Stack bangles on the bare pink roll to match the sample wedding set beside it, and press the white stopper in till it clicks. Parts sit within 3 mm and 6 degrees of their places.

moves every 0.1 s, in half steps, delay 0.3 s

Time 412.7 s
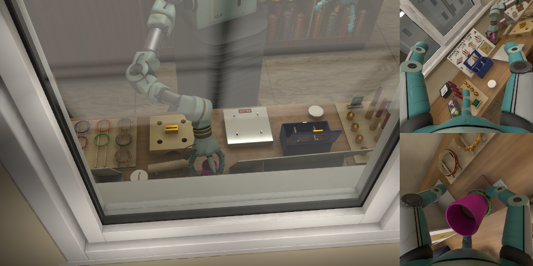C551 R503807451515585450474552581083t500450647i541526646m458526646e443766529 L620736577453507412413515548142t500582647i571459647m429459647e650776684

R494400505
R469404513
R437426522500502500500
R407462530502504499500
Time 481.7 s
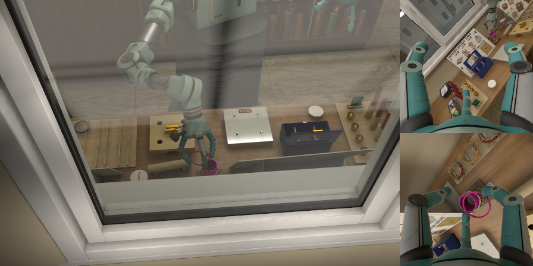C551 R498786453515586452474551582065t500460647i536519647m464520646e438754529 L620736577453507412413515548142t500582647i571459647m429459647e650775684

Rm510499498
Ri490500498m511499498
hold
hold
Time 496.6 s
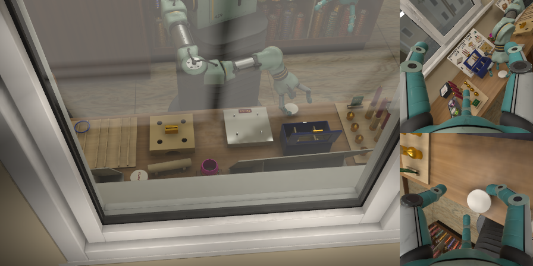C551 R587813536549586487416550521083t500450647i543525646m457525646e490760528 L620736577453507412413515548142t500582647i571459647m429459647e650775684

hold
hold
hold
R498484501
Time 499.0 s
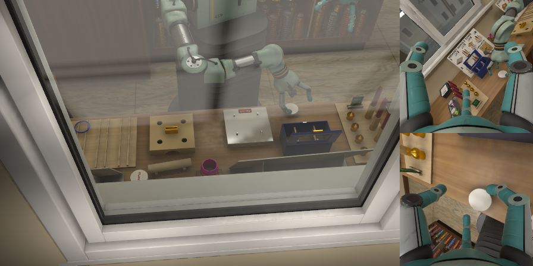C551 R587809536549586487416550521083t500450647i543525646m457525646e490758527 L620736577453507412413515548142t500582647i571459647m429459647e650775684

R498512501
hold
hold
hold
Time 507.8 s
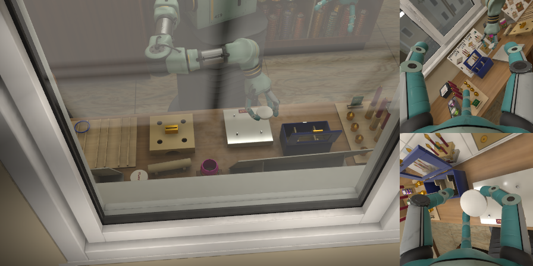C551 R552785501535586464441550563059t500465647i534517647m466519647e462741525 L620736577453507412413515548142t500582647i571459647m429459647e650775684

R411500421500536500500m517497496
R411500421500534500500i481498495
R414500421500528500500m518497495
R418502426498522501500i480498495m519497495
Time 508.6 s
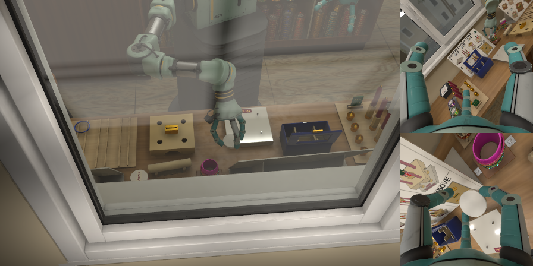C551 R520786470516587453472550582058t500465647i534517647m466518647e447742527 L620736577453507412413515548142t500582647i571459647m429459647e650775684

R483498486
Ri477498494m523497494
R497498500i476498494
Rm524497493
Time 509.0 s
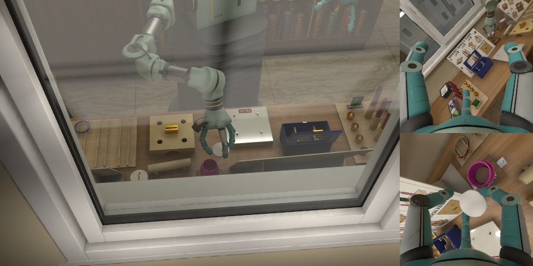C551 R512787463515587452474550582058t500465647i533517647m466518647e443743528 L620736577453507412413515548142t500582647i571459647m429459647e650775684

Ri475498493m525497493
Rm526497493
hold
Ri474497492m527497492
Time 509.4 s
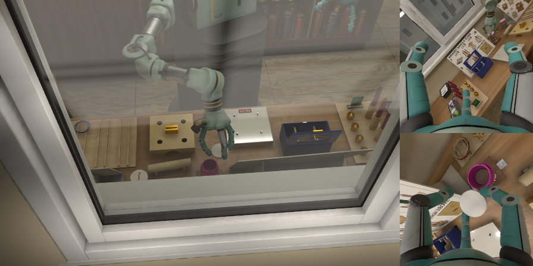C551 R512787462515586452474550582058t500465647i533518647m466518647e443743528 L620736577453507412413515548142t500582647i571459647m429459647e650775684

hold
Ri473497492m528496492
Rm529496491
Ri472497492
Ri472496491m530496491
Ri471496491m530496490
R493498498m531496490
R484500487i470496491
R474502475i470496490m532496490
R467502468i469496490m532495489
R466502466m533495489
R468502469i468496489
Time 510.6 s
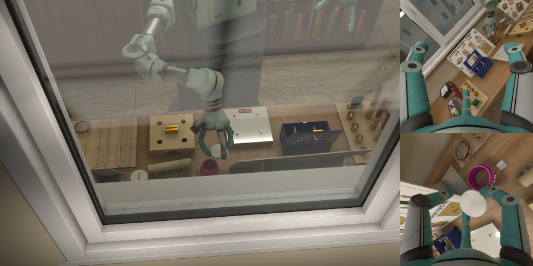C551 R510787461515586452473550582058t500465647i533518647m466518647e442743528 L620736577453507412413515548142t500582647i571459647m429459647e650775684

R474502475m534495488
R483498483i467495489
R489498491m535494488
Ri466495488m535494487
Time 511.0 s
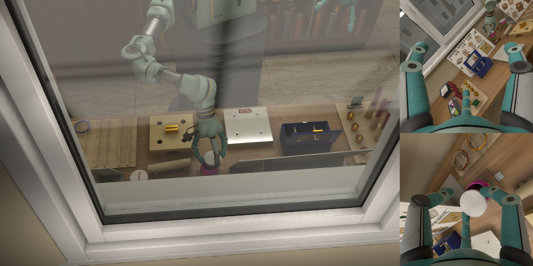C551 R504788454515587452473550582058t500465647i533518647m466518647e442744528 L620736577453507412413515548142t500582647i571459647m429459647e650775684

R498500501m536494487
R498502501
R498506501i465495487
R498508501m537494486
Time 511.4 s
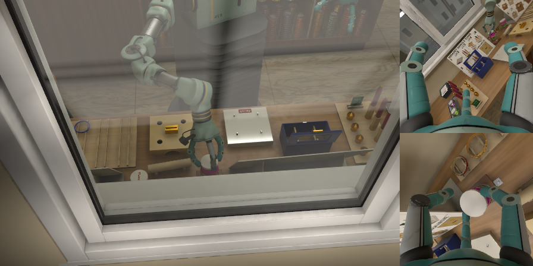C551 R503788452515587452473550582058t500465647i533518647m467518647e442744528 L620736577453507412413515548142t500582647i571459647m429459647e650775684

R497508503i464494487
R498506504i464494486m538494486
R497504503i463494486m538494485
R498502501
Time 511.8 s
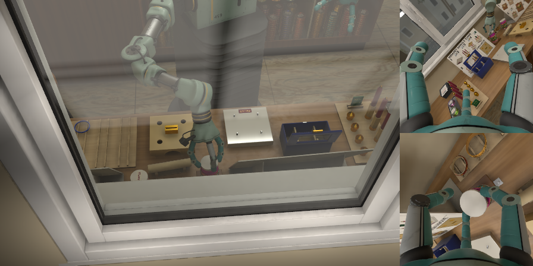C551 R503790452515586452474550582058t500465647i533518647m467518647e442745528 L620736577453507412413515548142t500582647i571459647m429459647e650775684

Ri463494485m539493485
Ri462494485m539493484
Rm540493484
hold
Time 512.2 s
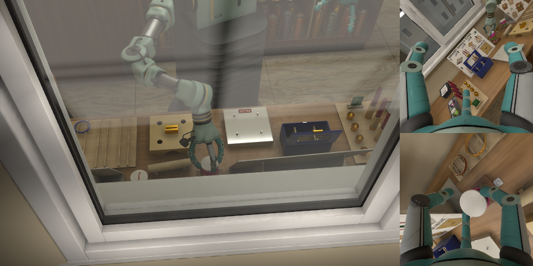C551 R503791452515586452474550582058t500465647i533518647m467518647e442746528 L620736577453507412413515548142t500582647i571459647m429459647e650775684

Ri461494484
Rm541493483
Ri460493484
Ri460493483
Ri459493483
Ri459493482m542493482
R497500503
R497504503i458493482
R498506501
R498510501i458493482
R498514501
R497516500i458494482m543494481
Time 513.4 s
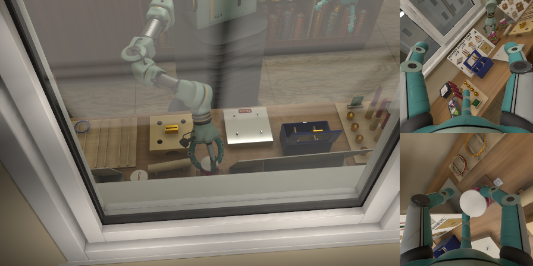C551 R503791452515586452474550582058t500465647i533518647m467518647e442746528 L620736577453507412413515548142t500582647i571459647m429459647e650775684

R497516500
hold
hold
Ri457496482
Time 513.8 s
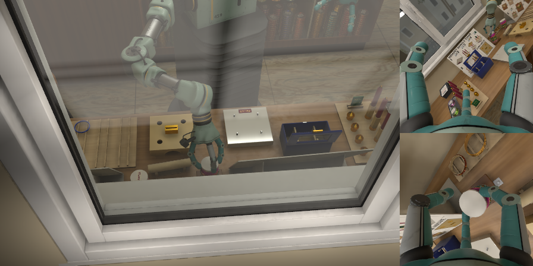C551 R503792453515586452474551582057t500465647i533517646m467517647e442747528 L620736577453507412413515548142t500582647i571459647m429459647e650775684

R497510500i457497482m543495481
R497504500
R497500500i457498482
Rm544495481
Ri457498483
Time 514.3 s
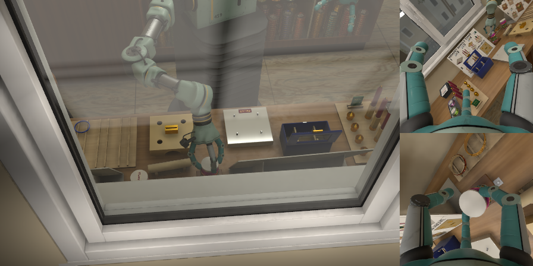C551 R503792452515586452474550582057t500465647i533516646m467518647e442746528 L620736577453507412413515548142t500582647i571459647m429459647e650775684

Rm544496481
Ri457498483
hold
R498498501i456498482
hold
Ri456499482
Ri456498482
R498498501
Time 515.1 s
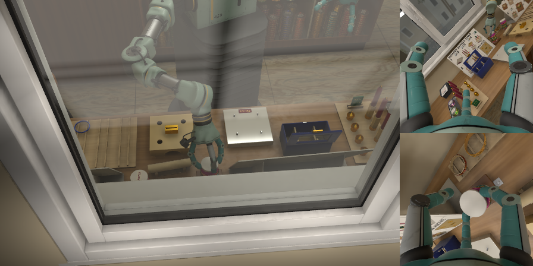C551 R503791452515586452473550582058t500465647i533518646m467519647e442746528 L620736577453507412413515548142t500582647i571459647m429459647e650775684

Ri456498482
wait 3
Rt500491500i463503485m537499484
Rt500483500i470509490m530505489
Rt500479500i477513493m524508492
Ri480513494m522509493
Ri483513495m519508494
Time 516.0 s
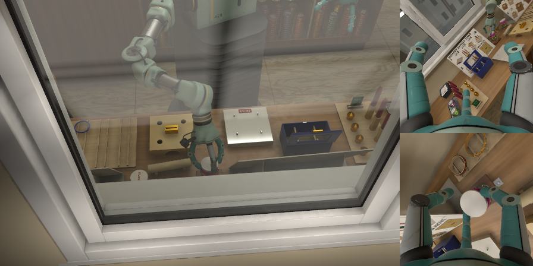C551 R503791452515586452473550582062t500460647i532520646m466521647e442746528 L620736577453507412413515548142t500582647i571459647m429459647e650775684

Ri485513496m517509495
Ri488514496m514509495
Ri491514497m512510496
Ri494511498m507507498
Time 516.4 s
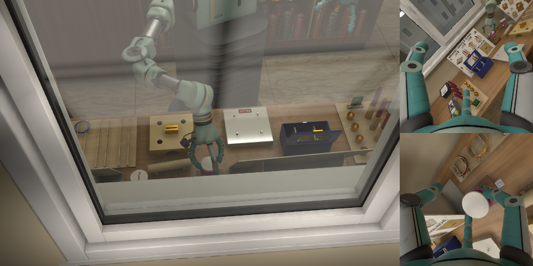C551 R503791451515586451473551582079t500442647i533526646m466526646e442746528 L620736577453507412413515548142t500582647i571459647m429459647e650775684

R495498504i500504500m501503500
Ri517494503m493500502
Ri520491503m490500502
Ri517492502m489500502
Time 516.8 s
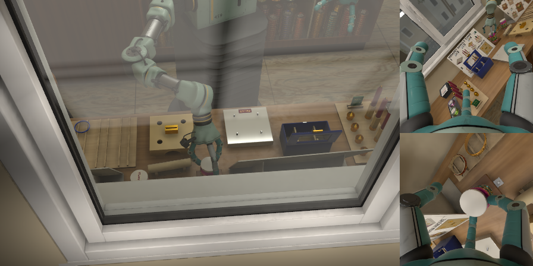C551 R503792452515586452474550582084t500442647i526541643m473536643e442746528 L620736577453507412413515548142t500582647i571459647m429459647e650775684

Ri510495500m485496501
Ri506496500m487494501
hold
Rm495497500
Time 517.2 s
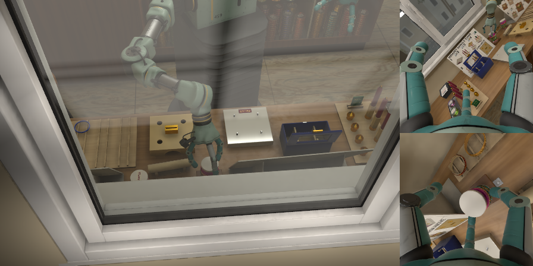C551 R503792452515586452474550582094t500442647i546532647m462536646e442746528 L620736577453507412413515548142t500582647i571459647m429459647e650775684

hold
hold
hold
R497480503
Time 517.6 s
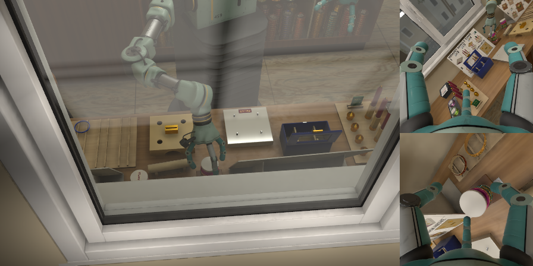C551 R503791452515586452474550582099t500442647i550529647m451529647e442746528 L620736577453507412413515548142t500582647i571459647m429459647e650775684

R497462503
R494434508
R490420519
R481428545
R472454572
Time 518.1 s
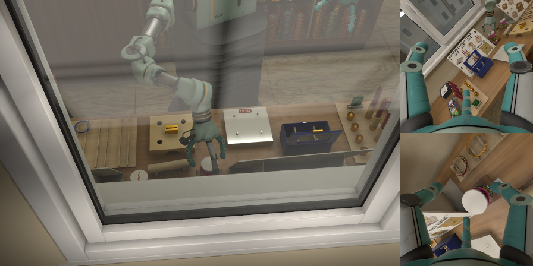C551 R503787452515586452474550582099t500442647i550529647m450529647e442744528 L620736577453507412413515548142t500582647i571459647m429459647e650775684

R463480589
R459492593
R462498591
R465500582
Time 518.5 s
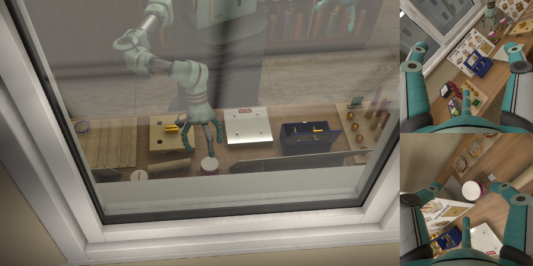C551 R499776462515586452474551582099t500442647i550529647m450529647e436738530 L620736577453507412413515548142t500582647i571459647m429459647e650775684

R475498563
R483498541
R493498522
hold
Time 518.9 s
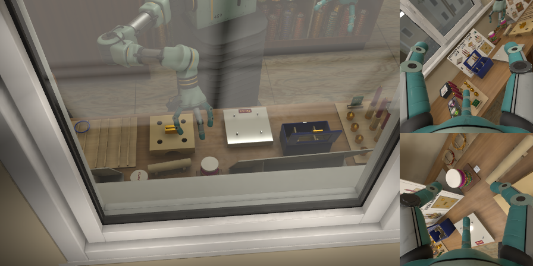C551 R492776478515586452474551582099t500442647i550529647m450529647e422738537 L620736577453507412413515548142t500582647i571459647m429459647e650775684

hold
R498498501
hold
hold
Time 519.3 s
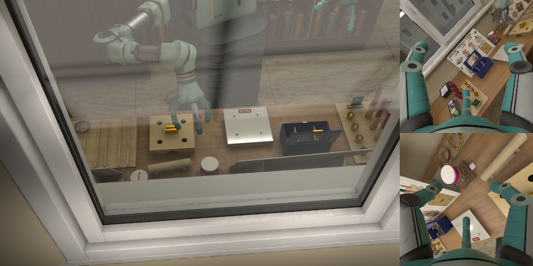C551 R491776481515586452474550582099t500442647i550529647m450529647e419738539 L620736577453507412413515548142t500582647i571459647m429459647e650775684

hold
hold
hold
hold
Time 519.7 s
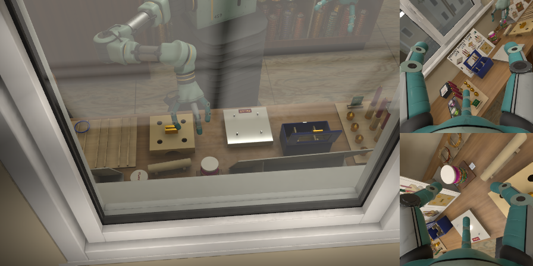C551 R491776481515586452474550582099t500442647i550529647m450529647e419738539 L620736577453507412413515548142t500582647i571459647m429459647e650775684

hold
hold
hold
hold
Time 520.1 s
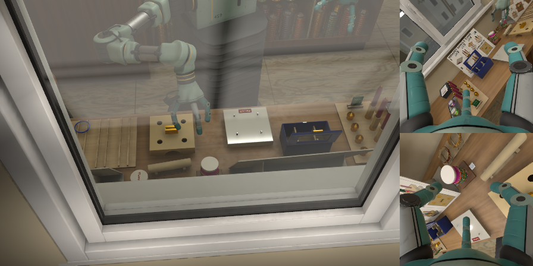C551 R491776481515586452474550582099t500442647i550529647m450529647e419738539 L620736577453507412413515548142t500582647i571459647m429459647e650775684

done
